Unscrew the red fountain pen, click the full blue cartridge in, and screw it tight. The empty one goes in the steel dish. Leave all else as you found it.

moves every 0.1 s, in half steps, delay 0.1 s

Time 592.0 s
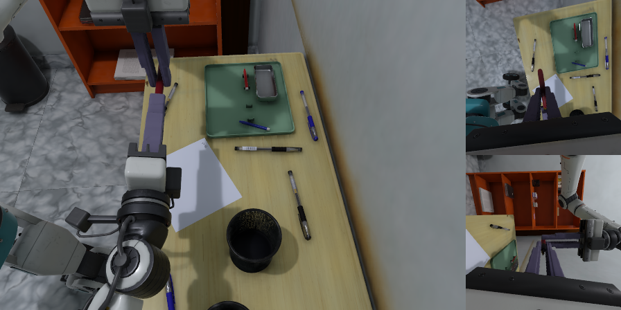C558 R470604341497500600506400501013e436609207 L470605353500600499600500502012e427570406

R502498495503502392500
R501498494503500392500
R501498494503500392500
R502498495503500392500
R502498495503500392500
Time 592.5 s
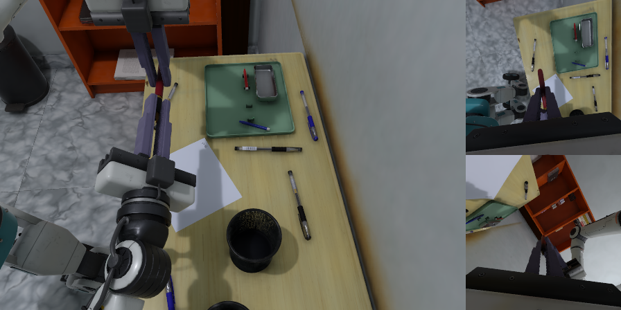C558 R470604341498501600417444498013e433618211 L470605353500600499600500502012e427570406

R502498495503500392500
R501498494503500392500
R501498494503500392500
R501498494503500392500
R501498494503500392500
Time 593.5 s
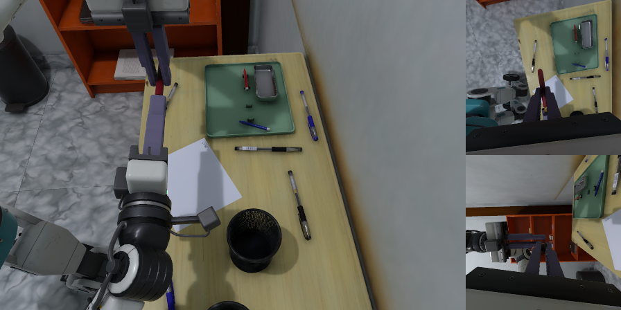C558 R470604340498500600490600500013e426630219 L470605354500600500600500502012e427570406

hold
hold
R500500491 L500500504
R499500482 L499500511
R500500467 L499500513
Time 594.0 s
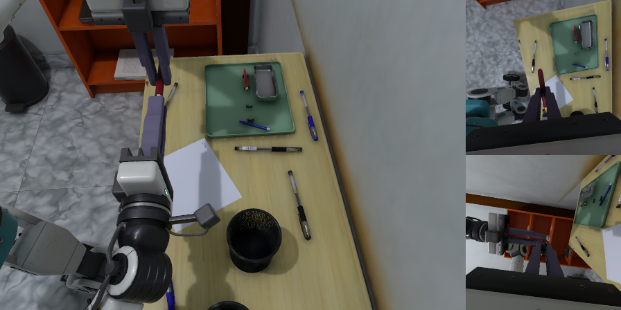C558 R470604339498500600500600500013e426631219 L470606354500600500600500502012e427570406

R500500456 L500500515
R502498452 L500500515
R501500454 L500500513
R501500465 L502502514
R500500476 L508508517e491504505
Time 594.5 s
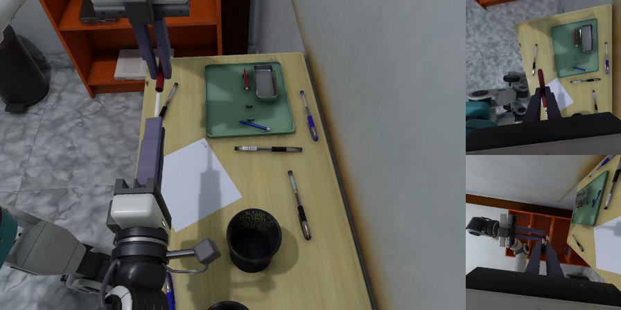C558 R470603327498500600500600500013e424632211 L470606358500600500600500502012e425572408

L521522527e489506506
L534536537500498500500
L547552550
L557564559501498498500
L560566562
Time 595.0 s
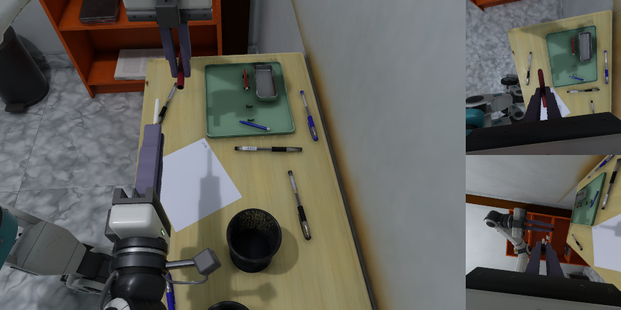C558 R470603325497500600500600500013e423633209 L478615369499600500600501503012e422575409

L560566562
L560568562501498498500
L557570559
L545572547
L531572529
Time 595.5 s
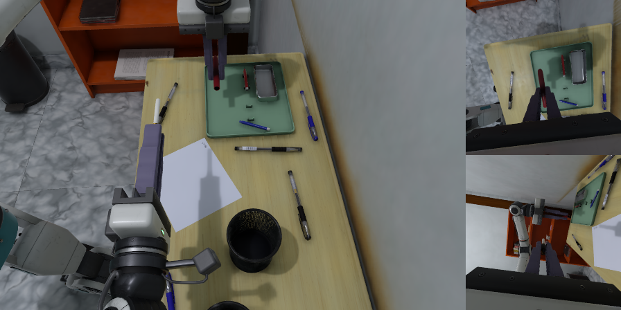C558 R470603325497500600500600500013e423633209 L494634385499600500600501505012e424578409

L516568514
L506560505501498498500
L502542501
L500526500501500498515
L498514499
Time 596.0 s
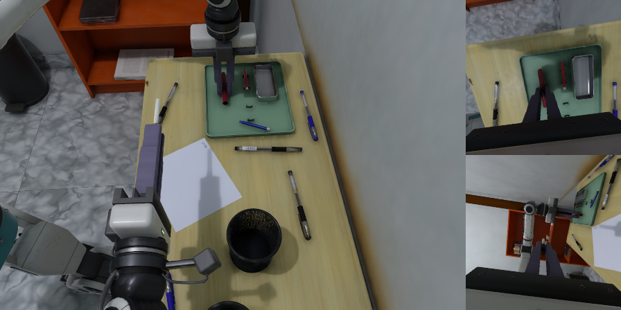C558 R470603325497500600500600500013e423633209 L497650388500600501600500505012e425580408

hold
hold
L500502500499500502500
hold
hold
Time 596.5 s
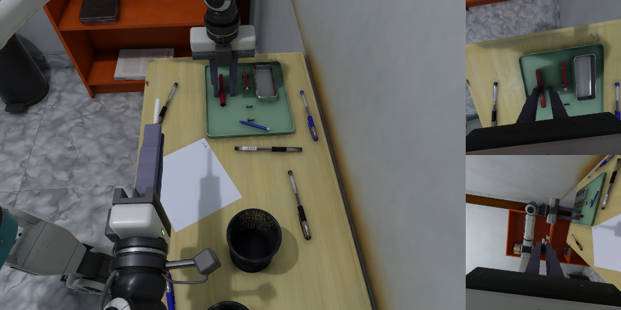C558 R470603325497500600500600500013e423633209 L497651388500600500600500505027e424580409

hold
L501488498
L501470498
L499444497e498488499
L494424493e498482499
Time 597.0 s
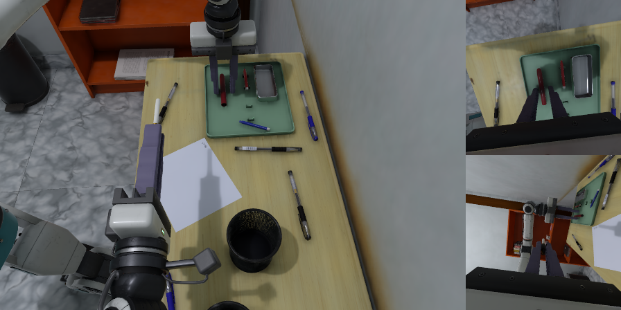C558 R470603325497500600500600500013e423633209 L497646388500600500600500505027e425580409

L485410480
L474408466
L459416450
L449430439500502500500
L444440430
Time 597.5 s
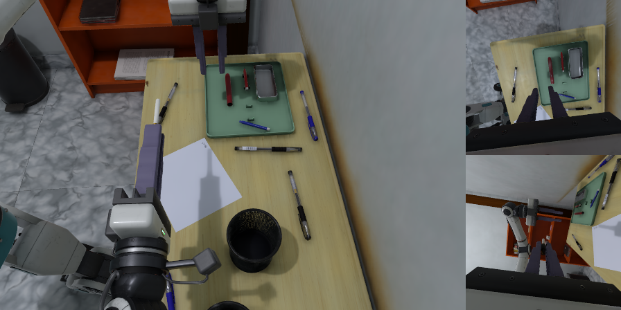C558 R470603325497500600500600500013e423633209 L489623379501600501600499505027e424576409

L441446427499502502500
L440448424
L442452425e511470490
L452460427
L463470431
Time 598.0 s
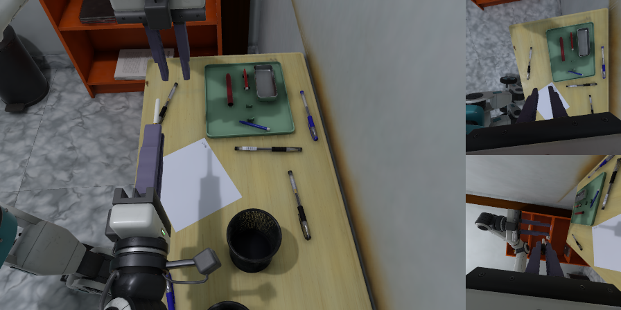C558 R470603325497500600500600500013e423633209 L474608359501600501600499504027e425572408

L477482435498502504500
L489492438
L498498437
L501500441
L500500452
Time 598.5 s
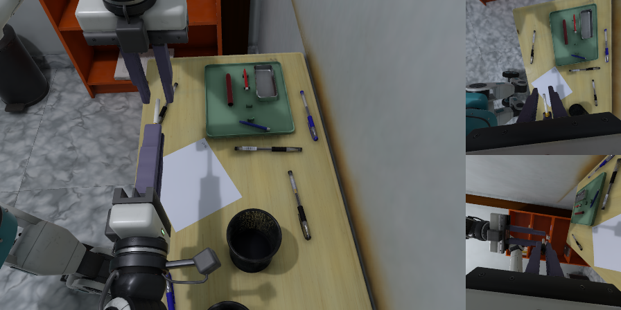C558 R470603325497500600500600500013e423633209 L470605341500600501600500503027e432563402

L500500467
L501500483
hold
hold
hold
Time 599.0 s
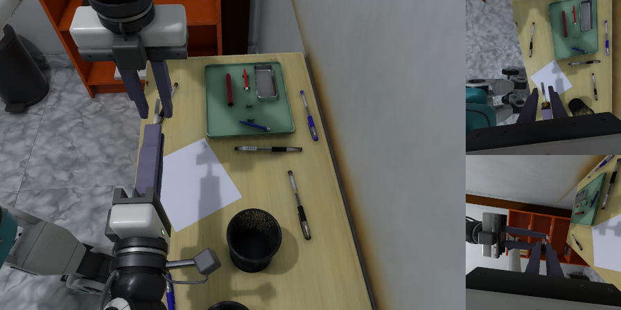C558 R470603325497500600500600500013e423633209 L470605335500600501600500503027e436560398

hold
L501498503500498500473
hold
hold
hold
hold
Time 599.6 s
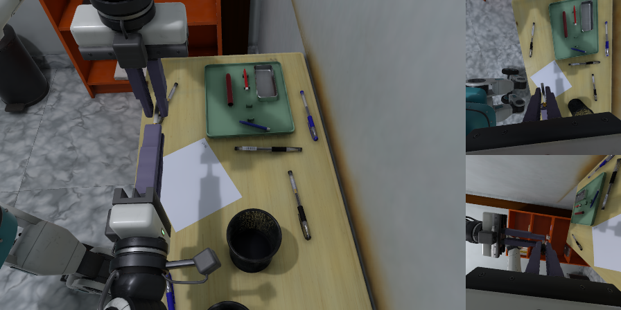C558 R470603325497500600500600500013e423633209 L470604336500600500600500504006e436560398

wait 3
L499500508
L499500517
L499500530
L502502538
L511506549
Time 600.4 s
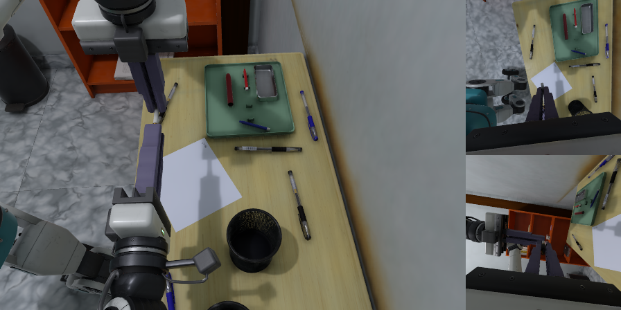C558 R470603325497500600500600500013e423633209 L470604339500600500600500504005e434562400

L522512558
L543524564e482520516
L562534568
L571536570
L575538572
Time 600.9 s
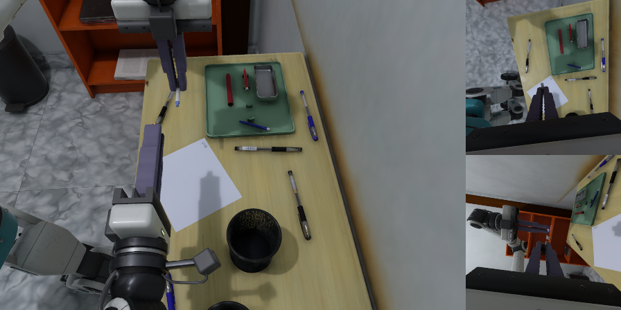C558 R470603325497500600500600500013e423633209 L479609355499600500600501504005e429568405

L575540572
L575540572
L575540572502498496500
L575540572e522494486
L577538572
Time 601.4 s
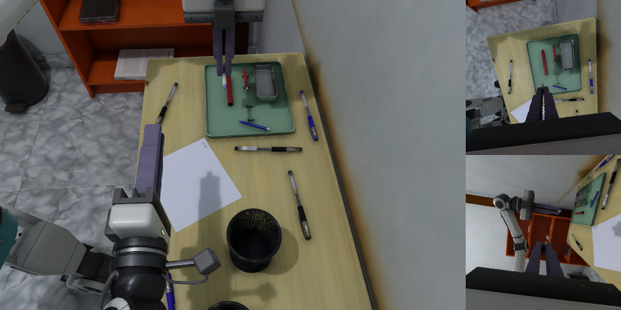C558 R470603325497500600500600500013e423633209 L497619373499600499600501504005e432571403

L575536572
L569536566
L564532558
L548522539
L529514522
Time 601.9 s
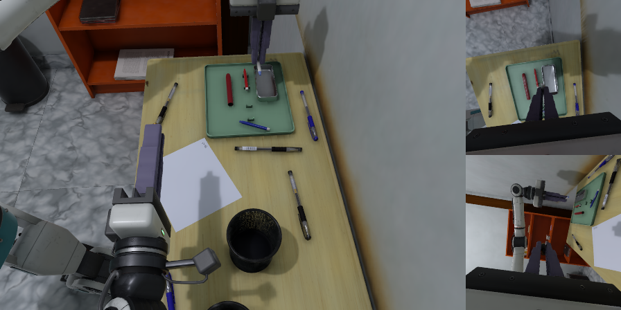C558 R470603325498500600500600500013e423633209 L517630394499600499600501505005e443570395

L515506511
hold
hold
hold
hold
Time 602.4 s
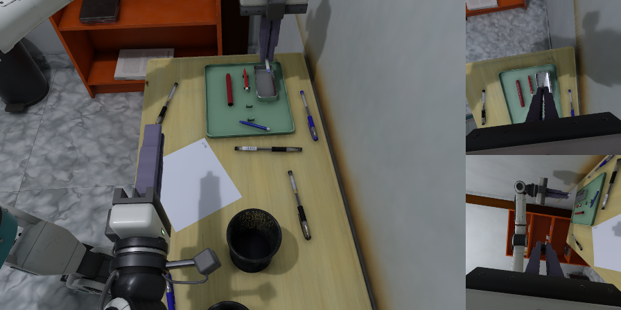C558 R470603325497500600500600500013e423633209 L521632398500600500600500505005e447570392

hold
L501512498
L501528498
L501546498
L501558498e501514503
L502554501
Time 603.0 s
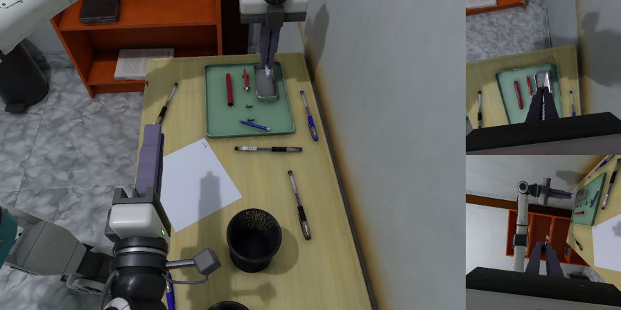C558 R470603325497500600500600500013e423633209 L522638397500600500600500504005e447573393

L500542500
L500532500
L500524500500498500510
L500512500500498500507
hold
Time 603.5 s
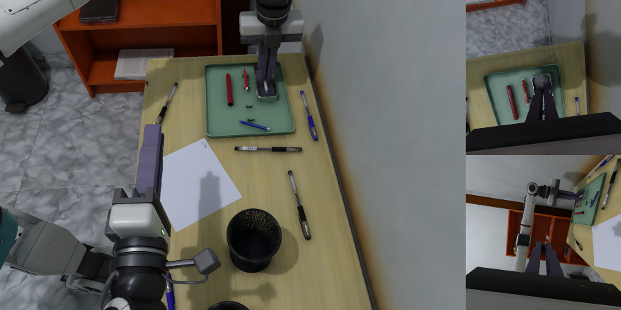C558 R470603325497500600500600500013e423633209 L522649397500600500600500505005e447576393

hold
hold
L500500500
hold
hold
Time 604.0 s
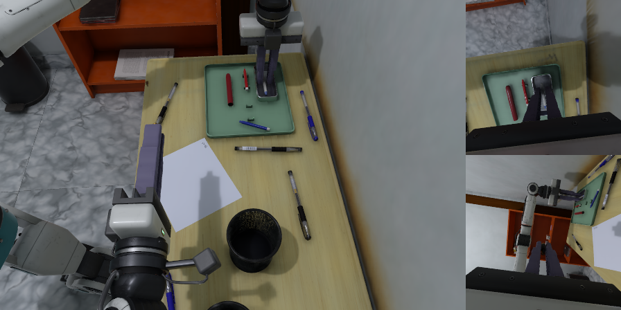C558 R470603325497500600500600500013e423633209 L522649397500600500600500505012e447576393

L500488500
L500470500
L499448493
L497434483500508500500
L494448471500544500500
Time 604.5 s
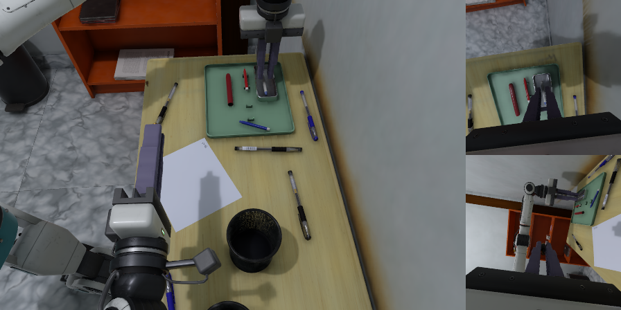C558 R470603325497500600500600500013e423633209 L522643397500600500600500506012e446574393

L491472461502580501500e495482502
L492488450501594503500
L490492440499598502500
L488496440499598502500
L489496442500598500500
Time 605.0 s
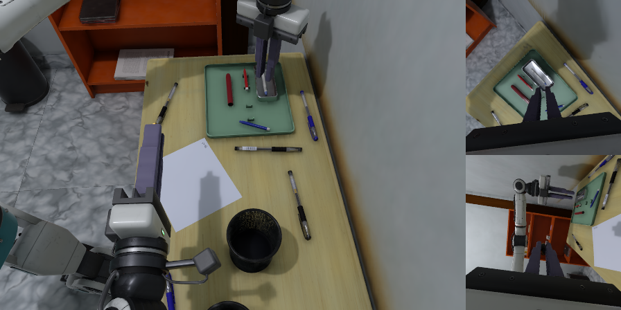C558 R470603325497500600500600500013e423633209 L520635385500600500580500440012e445571394

L490496440500598500500e501496498
L488496440499598502500e505492494
L490496440499594502500e506494492
L491498448499586502500e506496492
L493498462500564500500
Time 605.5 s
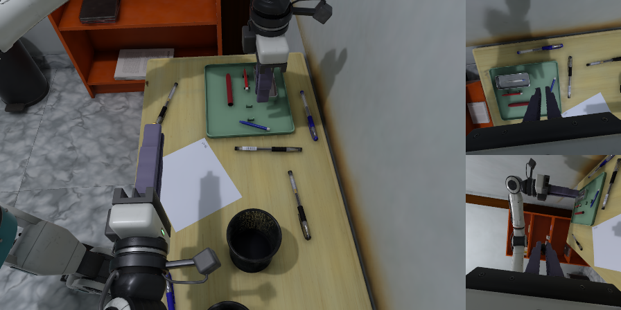C558 R470603325497500600500600500013e423633209 L517634368500600501500501400012e446570393

L496498474500540500500
L499500488499518502500
L499500497
L499500502500500500500
hold
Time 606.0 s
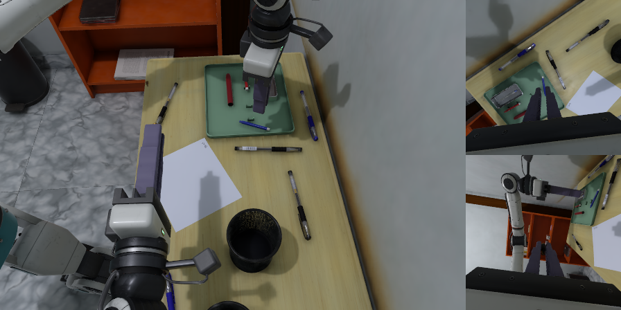C558 R470603325497500600500600500013e423633209 L516633362500600501466500406012e447569391

L500502500
L500510500
L500524500
L500544500500502500500
L500558500
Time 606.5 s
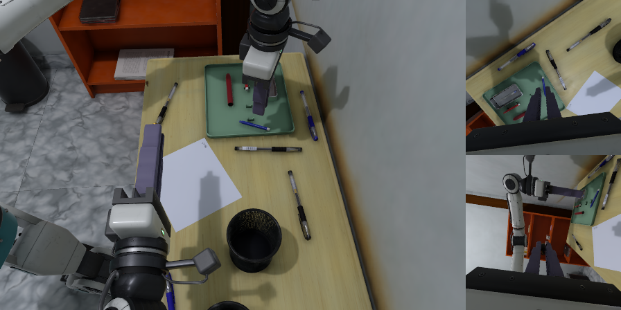C558 R470603325497500600500600500013e423633209 L516635362500600501466501406012e447570392

L499556502498502499500
L500546500
L500534500
L500524500
L500512500
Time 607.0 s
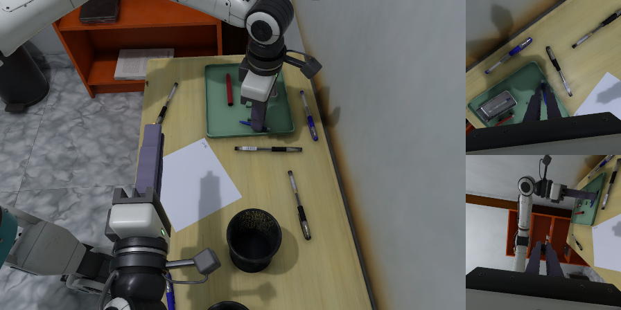C558 R470603325497500600500600500013e423633209 L516649362500600500464500407012e447575393

hold
hold
L500500500500500500488
hold
hold
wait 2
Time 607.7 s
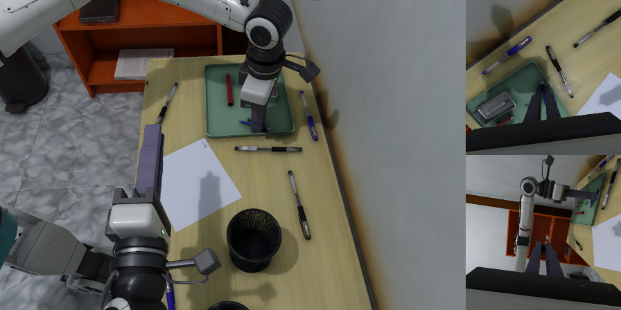C558 R470603325497500600500600500013e423633209 L516651362500600500464500407010e447576393

hold
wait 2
L500488500
L500474500e498484499
L497450501
L494430499
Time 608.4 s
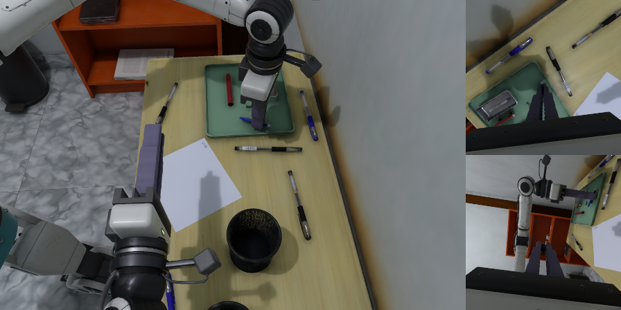C558 R470603325497500600500600500013e423633209 L516648363500600500464500407005e447574393

L480418495502492501500
L468416492502480501500
L458428490499452502500
L450442488499424502500e475482517
L441452489499412502500e471484520
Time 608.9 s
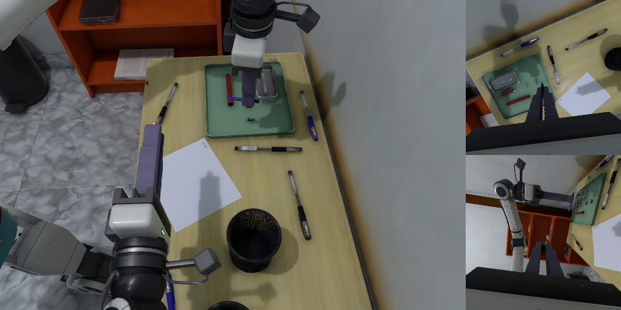C558 R470603325497500600500600500013e423633209 L508626361501600500491500400005e443569395

L434458485499408502500
L428462485499408502500
L426462484499408502500
L424462483499408502500
L426462484499410502500
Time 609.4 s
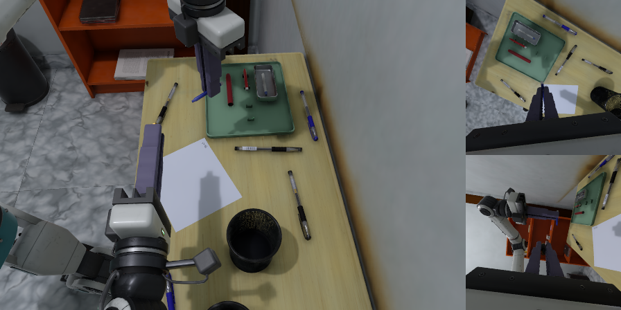C558 R470603325497500600500600500013e423633209 L489614356501600501570500429005e434568402

L426462484499410502500e474496514
L430464481499412502500e477492512
L443472470499428502500
L462482458499450502500
L479490460499476502500
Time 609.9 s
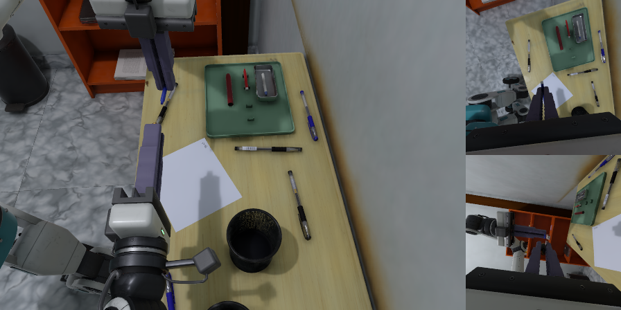C558 R470603326497500600500600500013e423633209 L471605350501600501600499497005e428567405

L494496469
L500500485
hold
hold
L501500494
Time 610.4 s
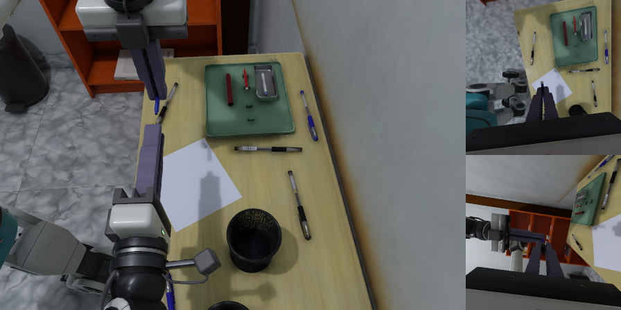C558 R470603325497500600500600500013e423633209 L470604345500600501600500503005e431564403

L502502486
L501502483
L500500485
L499500482500498500500
L500500480
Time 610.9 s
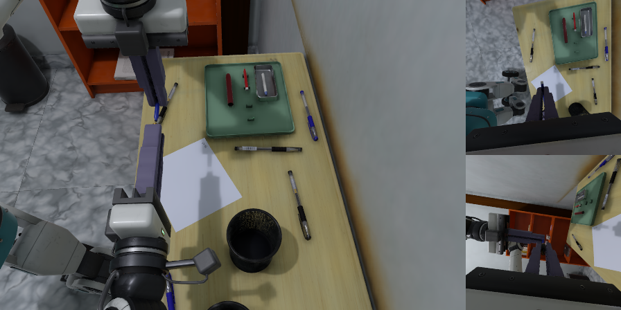C558 R470603325497500600500600500013e423633209 L470604341500600501600500503005e432562401

L501500478
L502500477
L500500476
L500500480
L501500489
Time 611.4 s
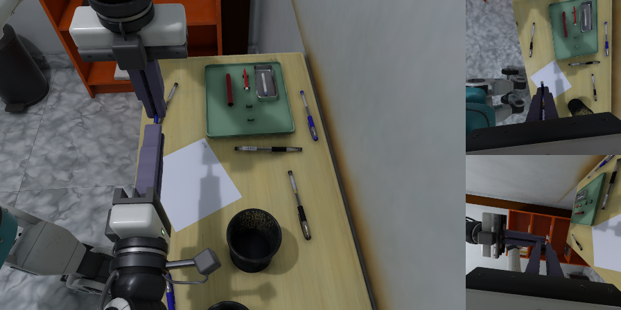C558 R470603325497500600500600500013e423633209 L470604335500600501600500504005e436559398

hold
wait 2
L500500491
L500500485
L500500480
L500500476496502500500
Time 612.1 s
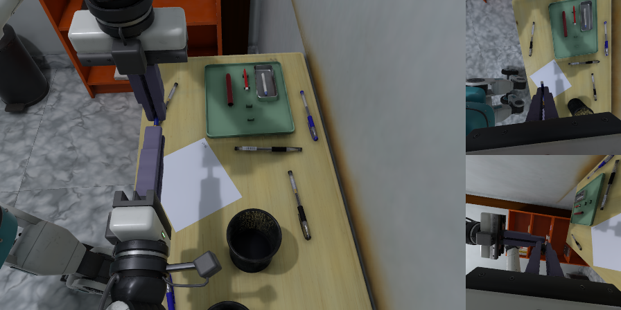C558 R471604324498500600500600500013e423633208 L470604334500600502600500504005e437558396

R497498512 L499500473
L497500472
L498500475
L498500479
L498500486e494496504
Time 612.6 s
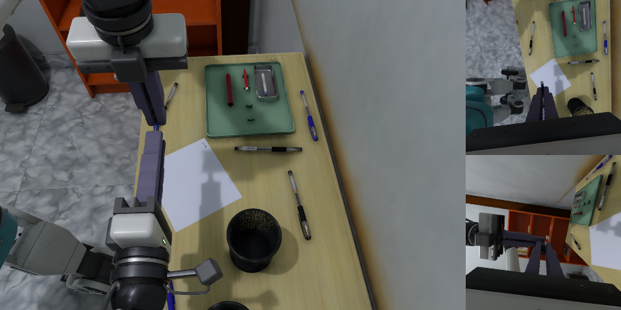C558 R471604323498500600500600500013e423633207 L471604332500600504600500505005e439557394

L496500494
L497500501
L499500508
L499500511
L499500511
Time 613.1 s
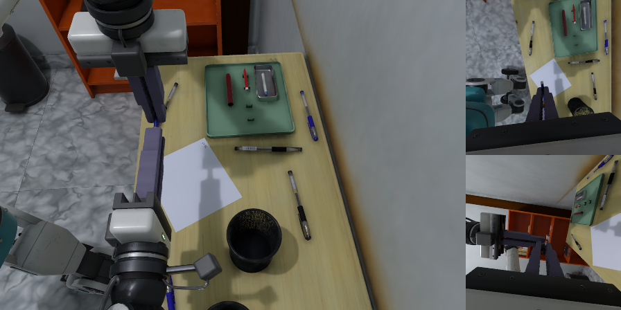C558 R471604324498500600500600500013e423633208 L470605333500600502600500504005e437557396

L499500508
L500500504
hold
hold
L501500503502500501519
hold
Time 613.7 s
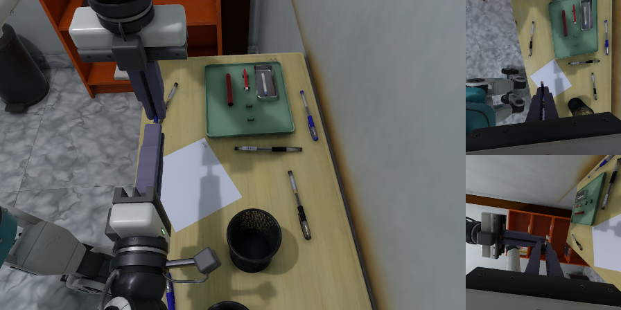C558 R470603326497500600500600500013e423632209 L470605335500600500600500503005e436559398

hold
hold
hold
hold
L499500506
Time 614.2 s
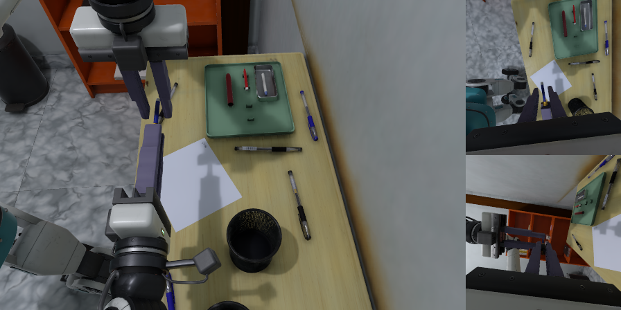C558 R470603325497500600500600500013e423632209 L470605335500600501600500503024e436559398

L499500517
L499500537
L499500561
L507506576500500500504
L519520579500498500500
